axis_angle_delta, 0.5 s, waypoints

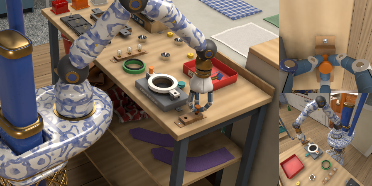R 426 -284 47, -3 -2 -100, -61 -79 3, 9, tips 0 -13 145, 11 6 145, -11 6 145. Base. Camera -722 -1158 1099, 57 59 -57, 74 -67 5

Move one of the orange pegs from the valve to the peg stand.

position: 0.0 0.0 0.0; gripper: 1.5; thumb: 0.0 -0.2 0.0; index: 0.2 0.1 0.0; middle: -0.2 0.1 0.0
